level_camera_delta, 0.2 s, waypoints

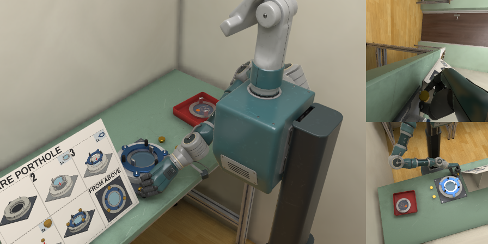R -96 1087 1095, -77 61 19, -24 0 -97, 10, tips 15 29 124, 15 64 126, 6 44 70, -10 40 62, -21 39 56. Base. Camera 1112, 2 60 80, 100 -3 0

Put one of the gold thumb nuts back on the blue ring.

R500500500500500500490t501513496i502486496m500500497r500500497l501500499
